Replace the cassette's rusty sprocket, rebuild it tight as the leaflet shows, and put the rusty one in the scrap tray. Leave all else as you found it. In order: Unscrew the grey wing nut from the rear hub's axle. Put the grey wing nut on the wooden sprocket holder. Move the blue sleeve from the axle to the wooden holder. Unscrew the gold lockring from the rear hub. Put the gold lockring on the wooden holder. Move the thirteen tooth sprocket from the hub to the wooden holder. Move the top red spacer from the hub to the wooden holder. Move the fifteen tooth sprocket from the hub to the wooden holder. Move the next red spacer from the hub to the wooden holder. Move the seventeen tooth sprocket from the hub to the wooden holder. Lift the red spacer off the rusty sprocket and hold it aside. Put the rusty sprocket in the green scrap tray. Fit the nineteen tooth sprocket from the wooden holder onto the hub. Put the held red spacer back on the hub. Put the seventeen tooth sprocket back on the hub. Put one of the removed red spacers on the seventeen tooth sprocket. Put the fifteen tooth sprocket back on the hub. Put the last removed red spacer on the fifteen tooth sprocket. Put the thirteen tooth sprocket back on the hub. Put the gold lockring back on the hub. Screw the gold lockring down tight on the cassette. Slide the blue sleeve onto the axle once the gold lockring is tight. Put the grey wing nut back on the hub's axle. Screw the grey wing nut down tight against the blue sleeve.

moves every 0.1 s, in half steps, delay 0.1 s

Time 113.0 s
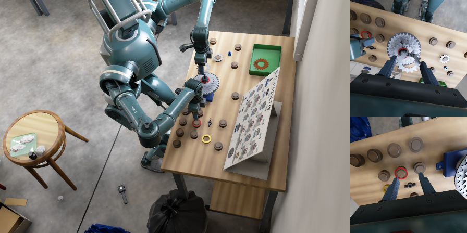C557 R478855471500600500524500597051e432790412 L489824517500600500525500597062e500769591

R491530475 L503554487
R497512490 L502548497e505516494
L500534500
R500500500 L500516500500500500500
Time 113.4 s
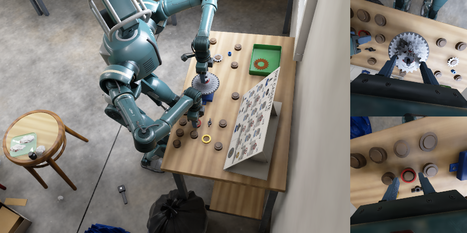C557 R477859468500600500524500597051e429792411 L489833515500600500525500597062e501772589

hold
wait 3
L500500500
R500504500 L500502500
R500508500 L500504500
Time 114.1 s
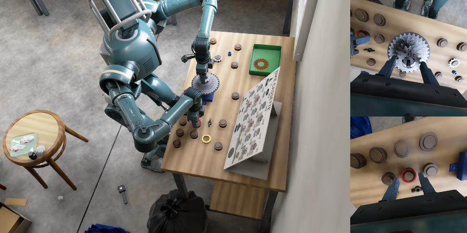C557 R477859468500600500524500597051e430792411 L489834515500600500525500597062e501773589

R500510500 L500508500
R500510500 L500510500
R500510500 L500512500
R500508500 L500512500
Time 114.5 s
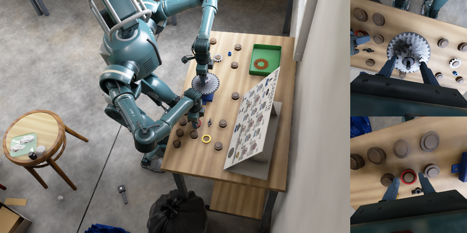C557 R477861468500600500524500597051e430792411 L489836515500600500525500597062e502774589

R500508500 L500510500
R500508500 L500510500
L500510500
L500510500
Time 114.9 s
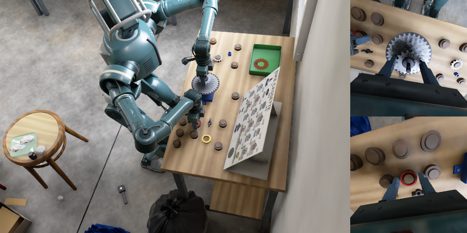C557 R477863468500600500524500597051e430793411 L489839515500600500525500597062e502775589

R500500500
L500500500
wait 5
R500500500500500500484 L500500500500500500514
L500500500500500500508
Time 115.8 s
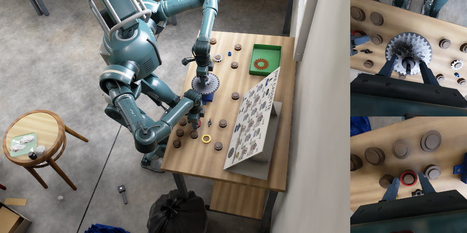C557 R477863468500600500524500597051e430793411 L489839515500600500525500597062e502775589

hold
hold
hold
L500484500
